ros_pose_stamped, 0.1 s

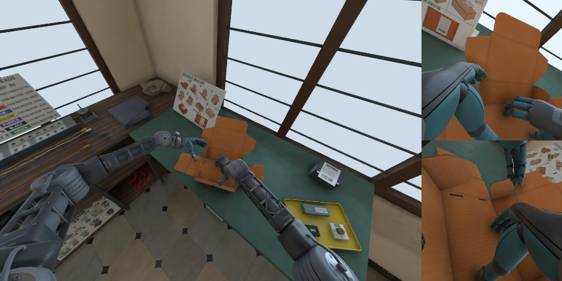R 593 148 17, 10 -6 -99, 57 82 1, 80, tips 13 -1 124, 21 95 125, 4 94 125, -12 95 121. L 604 278 103, -5 -83 -55, -94 -14 30, 96, tips 15 29 113, 21 -123 113, 4 -124 114, -12 -124 111. Base. Camera 230 35 726, 58 29 -76, 45 -89 0
right_pose: {position: {x: 0.5935, y: 0.1485, z: 0.0165}, orientation: {x: 0.297, y: 0.953, z: -0.012, w: 0.057}}
right_gripper: {position: 0.0804}
right_thumb: {thumb_x: 0.0135, thumb_y: -0.0010, thumb_z: 0.1240}
right_index: {index_x: 0.0206, index_y: 0.0953, index_z: 0.1251}
right_middle: {middle_x: 0.0041, middle_y: 0.0936, middle_z: 0.1251}
right_ring: {ring_x: -0.0122, ring_y: 0.0953, ring_z: 0.1212}
left_pose: {position: {x: 0.6043, y: 0.2779, z: 0.1027}, orientation: {x: 0.711, y: -0.519, z: 0.256, w: 0.401}}
left_gripper: {position: 0.0960}
left_thumb: {thumb_x: 0.0154, thumb_y: 0.0293, thumb_z: 0.1130}
left_index: {index_x: 0.0212, index_y: -0.1232, index_z: 0.1132}
left_middle: {middle_x: 0.0041, middle_y: -0.1239, middle_z: 0.1139}
left_ring: {ring_x: -0.0123, ring_y: -0.1239, ring_z: 0.1106}
base: {forward: 0.0000, left: 0.0000, turn_left: 0.000}

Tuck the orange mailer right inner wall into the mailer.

right_pose: {position: {x: 0.5907, y: 0.1436, z: 0.0053}, orientation: {x: 0.299, y: 0.952, z: -0.015, w: 0.056}}
right_gripper: {position: 0.0782}
right_thumb: {thumb_x: 0.0153, thumb_y: 0.0011, thumb_z: 0.1249}
right_index: {index_x: 0.0205, index_y: 0.0927, index_z: 0.1250}
right_middle: {middle_x: 0.0041, middle_y: 0.0938, middle_z: 0.1251}
right_ring: {ring_x: -0.0123, ring_y: 0.0955, ring_z: 0.1212}
left_pose: {position: {x: 0.5991, y: 0.2596, z: 0.0997}, orientation: {x: 0.706, y: -0.526, z: 0.261, w: 0.397}}
left_thumb: {thumb_x: 0.0154, thumb_y: 0.0294, thumb_z: 0.1131}
left_index: {index_x: 0.0211, index_y: -0.1235, index_z: 0.1132}
left_middle: {middle_x: 0.0042, middle_y: -0.1242, middle_z: 0.1145}
left_ring: {ring_x: -0.0122, ring_y: -0.1241, ring_z: 0.1105}
base: {forward: 0.0002, left: 0.0000, turn_left: 0.000}
